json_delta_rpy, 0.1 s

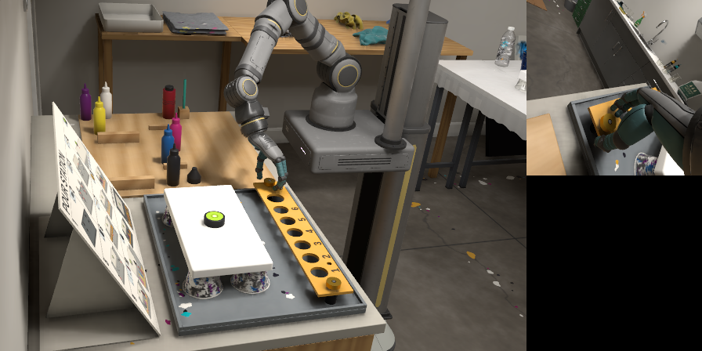R 349 357 60, 0 0 -100, -50 87 0, 49, tips 13 8 105, 18 71 106, 3 68 106. Base. Camera 772 1614 741, -27 -85 -45, -96 26 10

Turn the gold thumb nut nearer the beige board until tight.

{"arm": {"grip": 0.51, "thumb": {"thumb_x": 0.0, "thumb_y": 1.3, "thumb_z": 0.0}, "index": {"index_x": 0.0, "index_y": -1.1, "index_z": 0.0}, "middle": {"middle_x": 0.0, "middle_y": -2.8, "middle_z": 0.0}}}
